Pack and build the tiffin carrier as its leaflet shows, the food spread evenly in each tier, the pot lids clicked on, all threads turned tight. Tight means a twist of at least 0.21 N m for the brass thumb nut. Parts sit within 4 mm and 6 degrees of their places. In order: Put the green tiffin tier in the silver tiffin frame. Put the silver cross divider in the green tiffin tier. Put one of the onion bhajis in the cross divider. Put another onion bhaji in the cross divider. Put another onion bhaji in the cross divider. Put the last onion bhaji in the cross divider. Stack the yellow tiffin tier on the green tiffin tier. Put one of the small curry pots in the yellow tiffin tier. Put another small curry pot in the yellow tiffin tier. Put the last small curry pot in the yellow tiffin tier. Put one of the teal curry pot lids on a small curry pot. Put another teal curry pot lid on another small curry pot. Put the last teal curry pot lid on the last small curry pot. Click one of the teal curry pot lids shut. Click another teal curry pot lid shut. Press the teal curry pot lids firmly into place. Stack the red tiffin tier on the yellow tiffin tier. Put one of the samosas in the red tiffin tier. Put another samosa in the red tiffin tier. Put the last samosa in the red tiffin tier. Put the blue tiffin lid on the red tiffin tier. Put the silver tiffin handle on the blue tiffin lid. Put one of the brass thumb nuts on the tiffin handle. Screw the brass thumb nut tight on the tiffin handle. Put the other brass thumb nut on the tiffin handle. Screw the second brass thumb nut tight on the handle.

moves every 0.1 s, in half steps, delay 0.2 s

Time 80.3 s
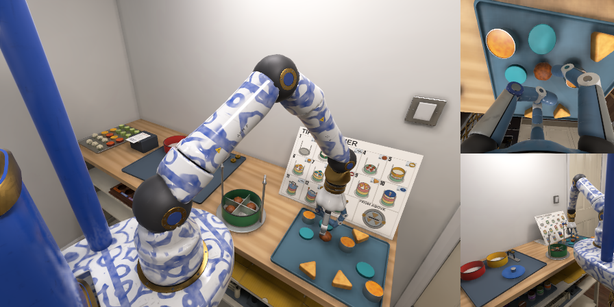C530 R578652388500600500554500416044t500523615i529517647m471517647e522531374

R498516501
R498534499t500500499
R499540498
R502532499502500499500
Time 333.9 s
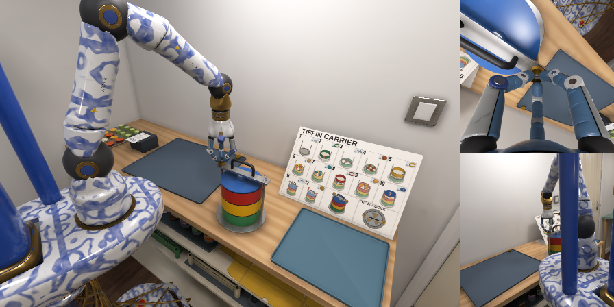C530 R491610427500600500416500554012t500485647i511506646m487508647e435503389

R500506500500618500500i504503503
R500504500500616500500i504504503
R500506500500616500500
R500506500500616500500m501499500
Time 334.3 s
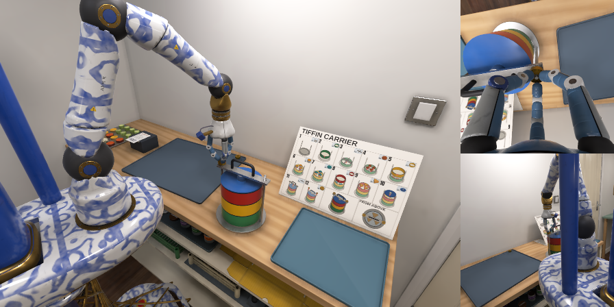C530 R492610427500600500481500598012t500485647i511506646m487508646e433503391

R498506501501616502500i505505504
R498504501501616502500
R498506501500616500500i506506504
R500506500500616500500
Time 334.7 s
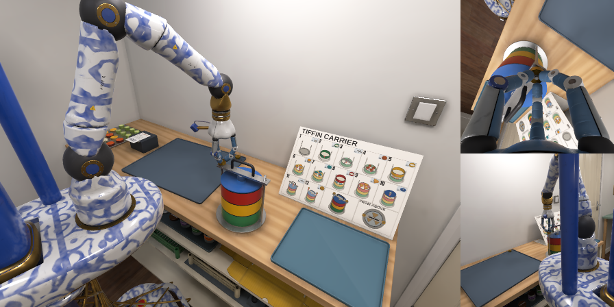C530 R492610427500600501567500574013t500485647i511505646m486509647e432502393

R500506500501618502500i506507504
R502506499501616502500i506509503m503496499
R502506499498616501500
R500506500498616501500m503494499
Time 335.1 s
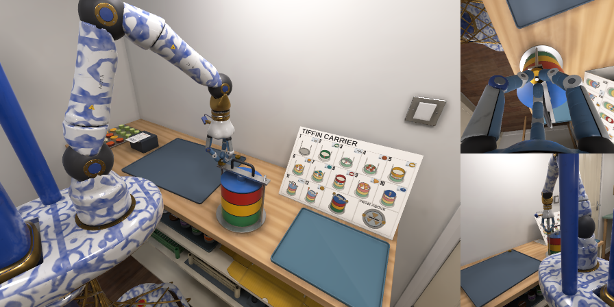C530 R492610427500600501600500501014t500485647i513503646m486511647e431502394

R501506502501616502500i504511504m503493498
R498506501501616502500i502507502m502492498
R497506503500616500500i497498499m501492499
R497506505500616500500i496495498m500491499
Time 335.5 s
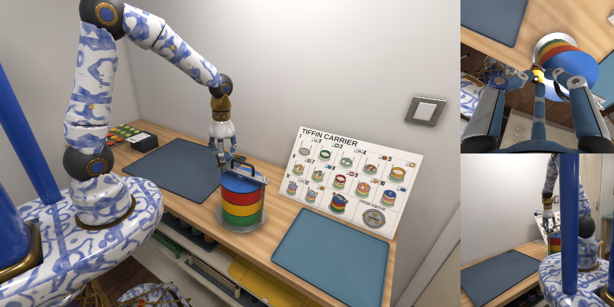C530 R492610426500600500576500435019t500485647i517513649m489513647e430503396

R499504504500618500500i496495498m500491498
R501506504500618500500t500499500i497496498m500490498
R501506504500616500500m500490498
R499506504502616499500i496499498m500489498
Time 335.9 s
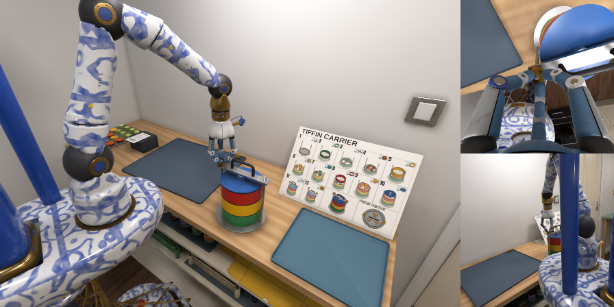C530 R492610426500600499494499400015t500486646i515507648m489511647e429503399

R502504506502616499500m500488498
R502506506500610500500i496501500
R501506504500570500500i495502499m499488498
R501506504500528500500t500500501i494503499
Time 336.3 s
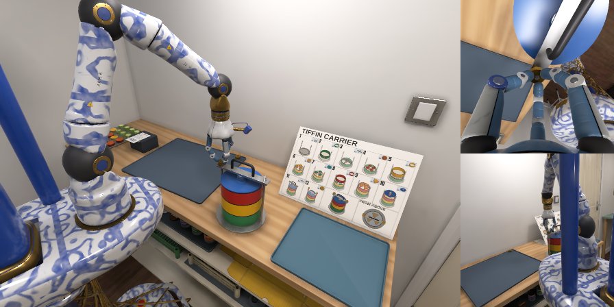C530 R491610426500600499424500435015t500485646i516505647m488509647e427503402

Ri494503499
R504506505i493504499
R501498502500500500500t500496501i497504499m499492498
R501488502502502499500t500489501i502507499m493496498
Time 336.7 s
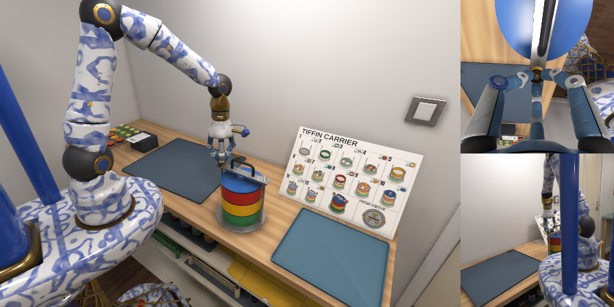C530 R491610426500600499417499444014t500485647i514507647m486506647e427504402

R503478503502496499500t500484500i509508499m489501498
R503482503502456499500t500490499i511505500m491509500
R501494502500412500500t500496499i509502500m495511501
R502500499500388500500i505499501m499510502
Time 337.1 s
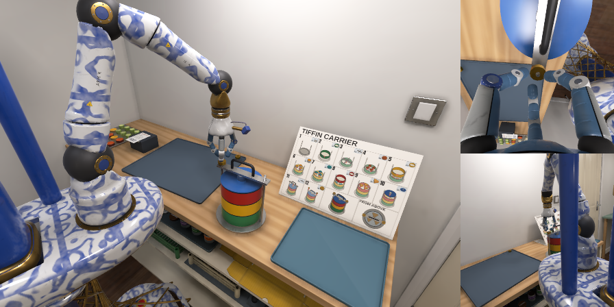C530 R492607427500600500420500441031t500473647i517514646m479502645e426503401

R502498499500384500500t500501500
R500498500500384500500
R500500500500384500500
R500500500502384499500
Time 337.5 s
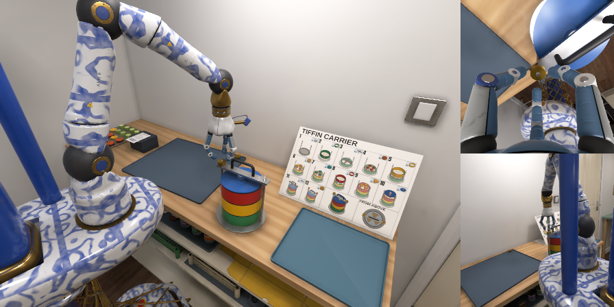C530 R492607427500600500496500400039t500472647i524514647m476514647e428502398

R502500499502384499500
R500500500500384500500
R501500502500384500500
R501500502500384500500
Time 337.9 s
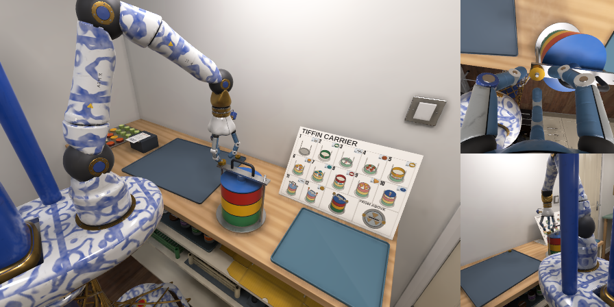C530 R492607427500600500572500431039t500472647i524514647m476514647e429502396

R502500499500392500500
R502500499500430500500
R500500500
R500500500500496500500
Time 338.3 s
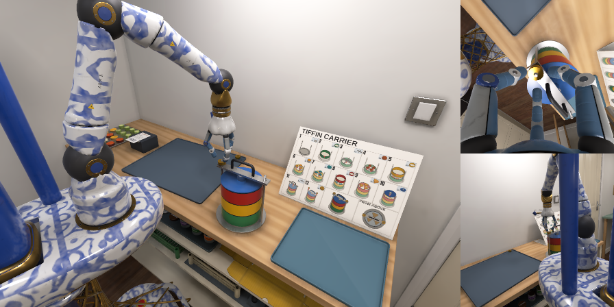C530 R492607427500600500600500495039t500472647i524514647m476514647e430502394

hold
hold
R498512499
R498524499
R498528499
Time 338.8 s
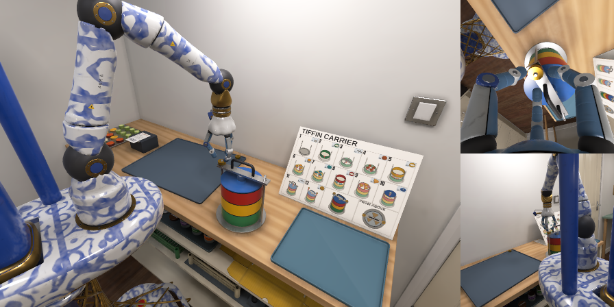C530 R492607427500600500600500497039t500472647i524514647m476514647e430502395

R498522499
R498512499500498500500
hold
hold
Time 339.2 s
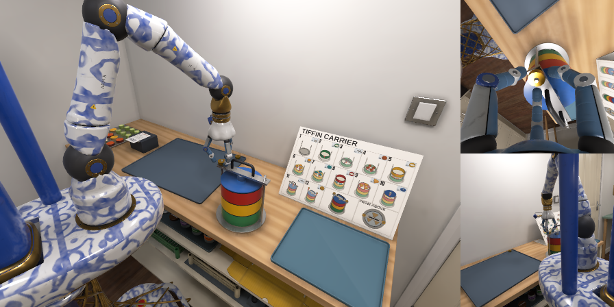C530 R492612427500600500600500497039t500472647i524514647m476514647e432503396

hold
Rt500505500i495497500m505497500
hold
Rt500505500i495497500m505497500
Rt500505500i495497500m505497500
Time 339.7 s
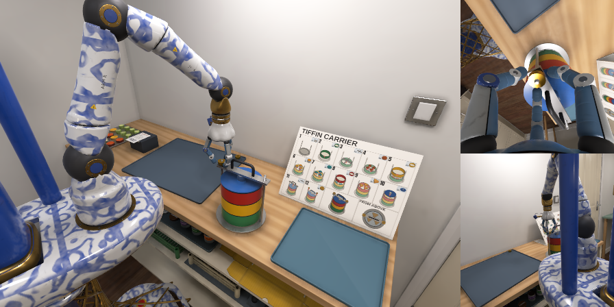C530 R492613427500600500600500497033t500476647i521512647m479512647e432503396

Rt500505500i495497500m505497500
Rt500505500i495497500m501500500
Rt500503498i495497497m506497497
R500502500t500510495i487492492m514492492
